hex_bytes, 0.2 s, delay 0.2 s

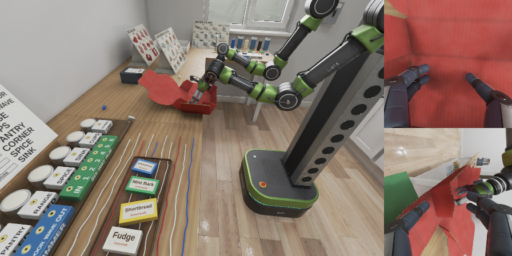R 143 436 1021, -30 44 -85, -4 -89 -45, 70, tips 0 -45 145, 12 43 146, -12 43 146. L 23 482 867, -47 88 -2, 12 9 99, 68, tips 0 43 146, 12 -43 147, -12 -43 147. Base. Camera 506, 2 62 79, 100 -4 0

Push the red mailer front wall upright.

86789791E7F986673470F8008008008008008008008008008017FC803800800800617800800800800800800800800800800800800
